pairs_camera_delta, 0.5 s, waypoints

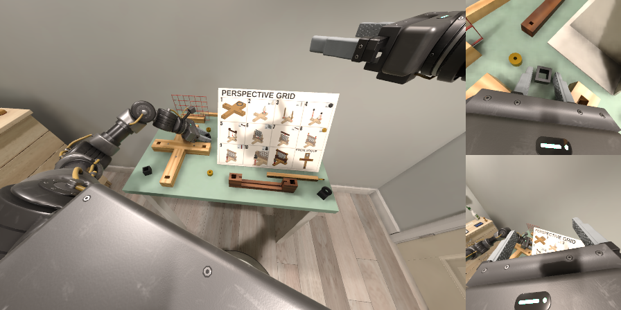R 186 -199 261, -50 -57 65, 86 -42 29, 110. L -126 -89 753, 66 22 72, 40 71 -58, 41. Base. Head 25 50. Camera 1321, 0 -64 -77

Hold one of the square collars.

R: position x=+0 y=+0 z=+0 | L: position x=+0 y=+0 z=+0 rotation rx=+0.2 ry=-0.1 rz=-0.1 grip=-40 | base forward=+0 left=+0 turn_left=+0.0
